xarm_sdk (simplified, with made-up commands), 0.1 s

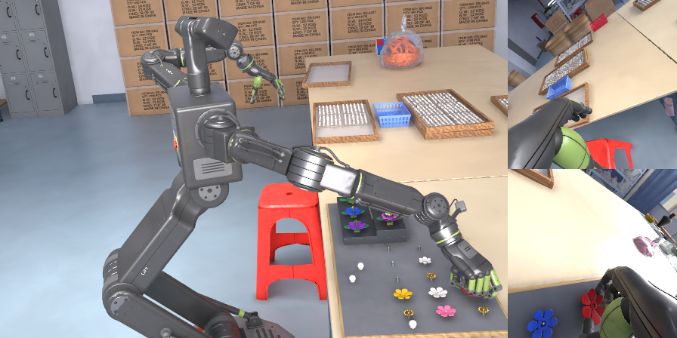R 521 -644 11, -1 0 -100, 52 -86 0, 24, tips 17 19 106, 16 73 108, 6 43 70, -10 41 62, -22 40 56. L 314 455 254, 0 0 -100, -100 0 0, 96, tips 15 12 123, 21 -106 124, 4 -106 125, -13 -107 122, -28 -104 102. Base. Camera -154 -1725 815, 17 92 -35, 97 -21 -9
right.set_servo_cartesian([520.8, -644.1, 11.2, 180.0, 0.5, 31.0])
right.set_gripper_position(213)
right.move_thumb(16.6, 19.3, 106.4)
right.move_index(16.4, 73.5, 107.5)
right.move_middle(6.4, 43.3, 69.8)
right.move_ring(-9.9, 40.7, 61.9)
right.move_little(-21.5, 39.6, 56.1)
left.set_servo_cartesian([314.1, 455.1, 253.9, 180.0, 0.0, -90.0])
left.set_gripper_position(850)
left.move_thumb(15.0, 12.0, 123.1)
left.move_index(21.1, -105.6, 124.2)
left.move_middle(4.0, -106.2, 125.3)
left.move_ring(-12.6, -106.9, 121.5)
left.move_little(-28.2, -104.4, 102.2)
base.move(0.0, 0.0, 0.0)

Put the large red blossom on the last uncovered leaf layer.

right.set_servo_cartesian([520.8, -644.3, 13.2, 180.0, 0.5, 31.0])
right.set_gripper_position(188)
right.move_thumb(16.5, 20.7, 105.9)
right.move_index(16.4, 70.5, 106.7)
right.move_middle(6.4, 43.2, 69.1)
right.move_ring(-9.9, 40.8, 60.9)
right.move_little(-21.3, 39.5, 55.9)
left.set_servo_cartesian([314.2, 455.1, 253.9, 180.0, 0.0, -90.0])
base.move(-0.1, -0.1, 0.0)
